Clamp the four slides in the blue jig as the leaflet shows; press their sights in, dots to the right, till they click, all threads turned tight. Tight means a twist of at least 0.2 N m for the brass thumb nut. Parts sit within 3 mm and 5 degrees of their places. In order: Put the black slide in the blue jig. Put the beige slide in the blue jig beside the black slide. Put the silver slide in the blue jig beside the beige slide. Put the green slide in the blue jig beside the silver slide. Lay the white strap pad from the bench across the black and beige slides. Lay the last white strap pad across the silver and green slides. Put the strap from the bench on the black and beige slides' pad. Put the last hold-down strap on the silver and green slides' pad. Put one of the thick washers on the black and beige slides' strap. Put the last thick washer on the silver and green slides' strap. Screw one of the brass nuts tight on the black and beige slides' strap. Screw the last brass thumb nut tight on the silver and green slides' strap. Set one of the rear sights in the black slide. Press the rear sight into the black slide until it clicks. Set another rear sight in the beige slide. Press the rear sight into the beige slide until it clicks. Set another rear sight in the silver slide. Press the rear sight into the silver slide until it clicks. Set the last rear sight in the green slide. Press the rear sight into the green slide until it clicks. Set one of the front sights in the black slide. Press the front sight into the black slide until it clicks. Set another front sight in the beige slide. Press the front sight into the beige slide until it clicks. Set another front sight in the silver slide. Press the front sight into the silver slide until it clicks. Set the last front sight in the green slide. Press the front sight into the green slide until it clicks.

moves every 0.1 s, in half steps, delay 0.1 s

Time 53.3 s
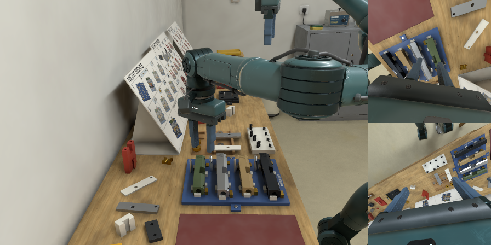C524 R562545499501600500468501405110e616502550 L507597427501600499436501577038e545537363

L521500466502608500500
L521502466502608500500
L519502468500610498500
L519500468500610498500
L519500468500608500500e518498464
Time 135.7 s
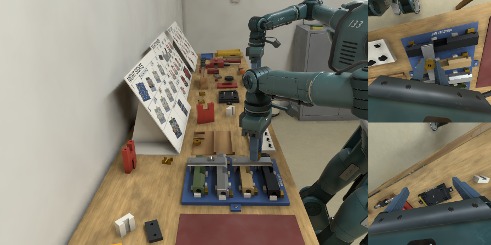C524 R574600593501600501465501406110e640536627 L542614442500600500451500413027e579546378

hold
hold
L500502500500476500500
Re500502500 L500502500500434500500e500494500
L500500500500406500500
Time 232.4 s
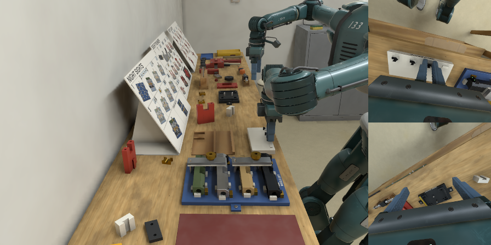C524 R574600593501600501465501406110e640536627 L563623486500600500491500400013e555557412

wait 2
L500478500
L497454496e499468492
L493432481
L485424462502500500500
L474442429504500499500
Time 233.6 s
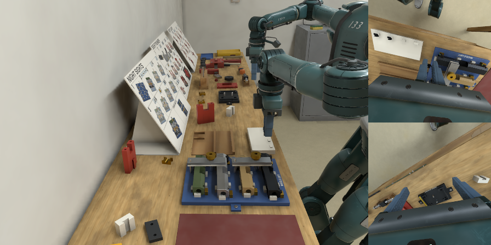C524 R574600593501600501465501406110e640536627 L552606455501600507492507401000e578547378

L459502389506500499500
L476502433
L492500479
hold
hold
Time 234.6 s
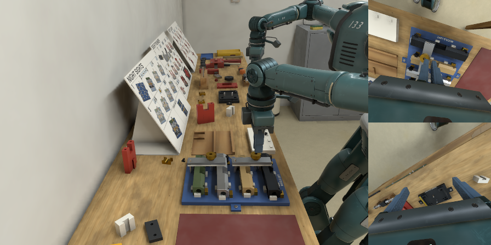C524 R574600593501600501465501406110e640536627 L539606440501600509502509400017e581548376

L387500552493448497500
L382500555493446497500e414496592
L380500555494446499500
L379500553492446501500
L389506550494450501500
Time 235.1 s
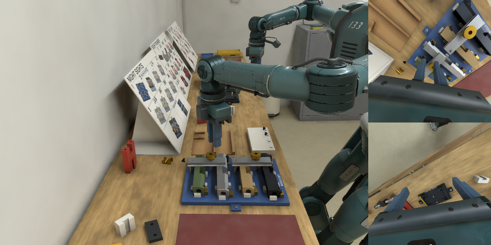C524 R574600593501600501465501406110e640536627 L505607455502600503553501415020e559548401

L404512545494456503500
L430528532496468503500
L453542520498480502500
L475548508498490502500
L492544501
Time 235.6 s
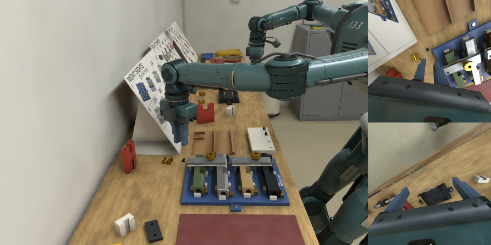C524 R574600593501600501465501406110e640536627 L489615462502600500573498432020e551552422

L498526500
L500510498500500502500
L500500500
hold
hold
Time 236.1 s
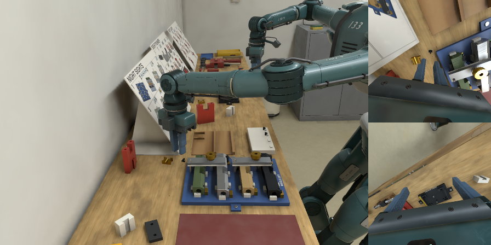C524 R574600593501600501465501406110e640536627 L489619462501600499573499432020e551554422

hold
L500498502500518500500
L503496504500542500500
L505496507502570502500
L508498509502592502500
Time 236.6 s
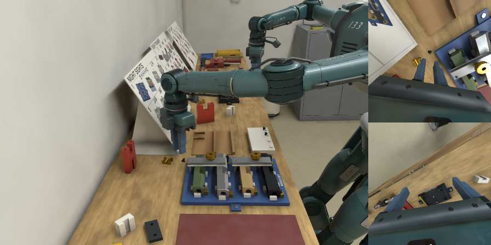C524 R574600593501600501465501406110e640536627 L490618463500600501543501410020e552553421

L508500509501606504500
L508502511499608504500
L508506509498598502500
L505512507498582502500
L503528504500550502500
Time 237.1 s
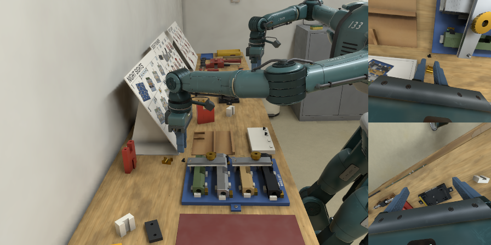C524 R574600593501600501465501406110e640536627 L491619466498600501464500407020e552554419

L502538502
L500530500500504500500
hold
hold
hold
L502510500500504500500
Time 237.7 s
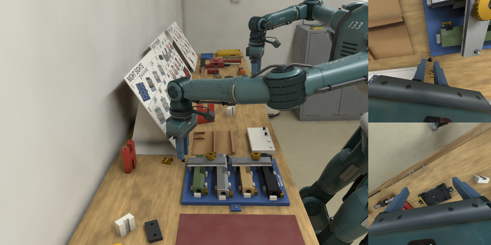C524 R574600593501600501465501406110e640536627 L491625466497600502455500411020e552556420

L502520500500508500500
L502524500
L500518500
L500510500
hold
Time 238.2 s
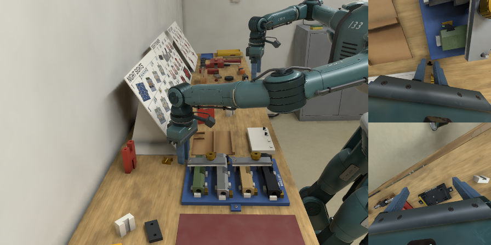C524 R574600593501600501465501406110e640536627 L492629466497600502452500412020e552559420

hold
L500500500500502500500
L500498500
L500498500500502500500
L500498500500502500480
hold
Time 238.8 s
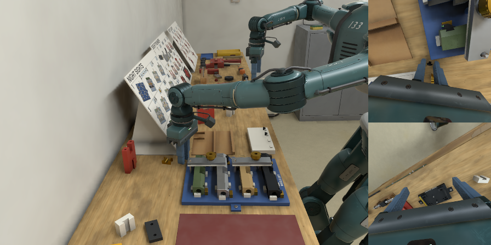C524 R574600593501600501465501406110e640536627 L492629466497600502451500413018e552558420

hold
hold
hold
hold
L500480500
L502456502500498500500
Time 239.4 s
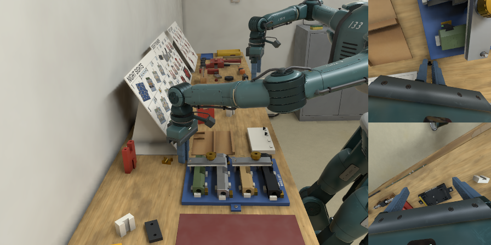C524 R574600593501600501465501406110e640536627 L492627465498600502451500413012e552558420

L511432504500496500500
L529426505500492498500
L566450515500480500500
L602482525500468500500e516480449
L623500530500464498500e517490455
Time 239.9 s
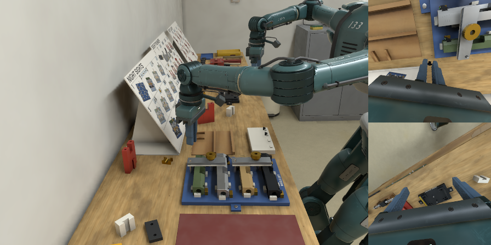C524 R574600593501600501465501406110e640536627 L505614469496600501464500407012e555550411

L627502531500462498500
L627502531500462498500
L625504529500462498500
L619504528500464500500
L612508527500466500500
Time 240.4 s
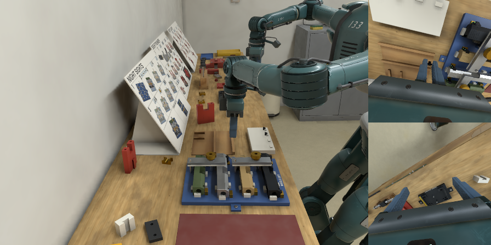C524 R574600593501600501465501406110e640536627 L537613478496600500497499400012e557551405

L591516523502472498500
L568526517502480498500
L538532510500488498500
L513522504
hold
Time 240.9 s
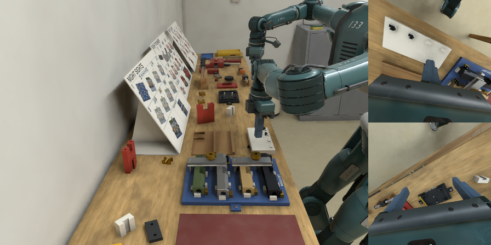C524 R574600593501600501465501406110e640536627 L552619482496600499513499401000e556555407

hold
L490490500
L474484500500500498520
L450488503501502496500
L436498503501502494500
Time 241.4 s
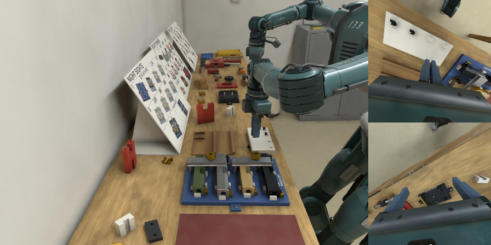C524 R574600593501600501465501406110e640536627 L545617482499600500513500401017e556554407

L445506501
L466512502500500498500
L484510501
hold
hold
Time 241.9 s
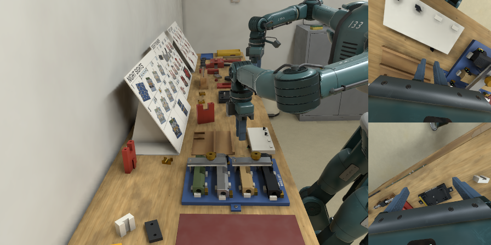C524 R574600593501600501465501406110e640536627 L538619482500600499512499401020e555554409

hold
L502496500500482500500
L502494500502462500500
L504496501502436500500
L506498501500414500500
L506500501500400500500
